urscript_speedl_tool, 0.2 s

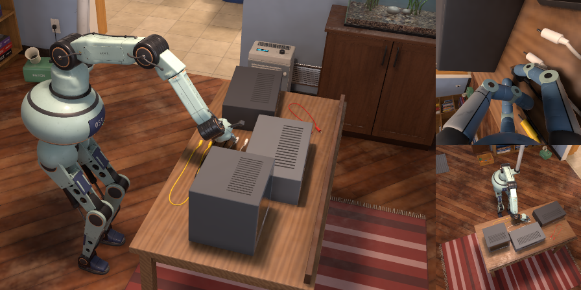R 84 1271 1861, 30 57 76, -20 82 -54, 26, tips 0 29 102, 16 10 146, -14 5 145. Base. Camera 1307, 2 58 81, 100 -3 0

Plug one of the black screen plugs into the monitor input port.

speedl(in_tool([-0.051, 0.008, -0.002, 0.00, -0.01, 0.00]), a=5)
rq_move(194)
set_thumb([0.000, 0.000, 0.000])
set_index([0.000, 0.000, 0.000])
set_middle([-0.015, 0.038, 0.013])
set_base([0.000, 0.000, 0.00])
